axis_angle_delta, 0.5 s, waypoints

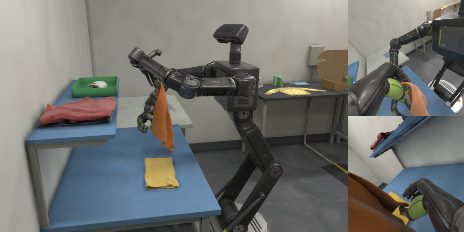R 521 68 992, -33 85 -42, 93 36 0, 27, tips 15 26 124, 21 67 125, 4 69 125, -12 66 122, -28 68 109. L 458 66 1227, -38 2 -92, 27 96 -9, 0, tips 16 -43 122, 21 -58 124, 4 -57 123, -13 -55 122, -28 -56 109. Base. Camera 623 1635 1574, -14 -94 -31, -99 16 -1

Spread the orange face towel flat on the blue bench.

right position: -0.4 -0.2 0.1; rotation: 0.97 0.19 -0.11 0.6; gripper: 1.9; thumb: 0.0 0.3 0.1; index: 0.0 -0.4 0.0; middle: 0.0 -0.6 0.0; ring: 0.0 -0.4 0.0; little: 0.0 -0.4 0.0
left position: 0.0 -0.1 0.0; thumb: 0.0 -0.5 -0.2; index: 0.0 0.5 -0.2; middle: 0.0 0.0 0.0; ring: 0.0 0.0 0.0; little: 0.0 -0.1 0.0
base: -0.1 0.0 0.0
